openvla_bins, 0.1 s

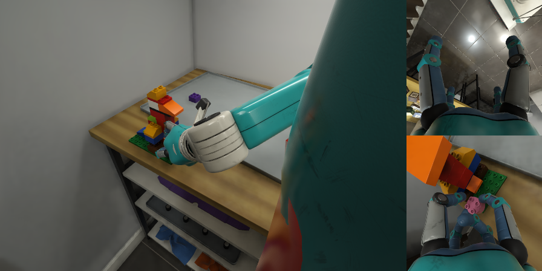R -74 27 470, -44 9 89, 37 92 9, 0, tips 0 -28 123, 20 0 126, 0 -17 79, -20 0 125. L -295 474 -270, 0 77 64, 53 -54 65, 126, tips 0 73 123, 73 0 123, 0 -73 123, -73 0 123. Base. Head -58 40. Camera 376, 0 -77 -64

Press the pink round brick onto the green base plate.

125 128 132 128 128 128 0 128 128 128 128 128 128 128 128 128 128 128 128 128 128 128 128 128 128 255 128 128 128 128 128 128 128 128 128 128 128 128 128 128 128 128 128
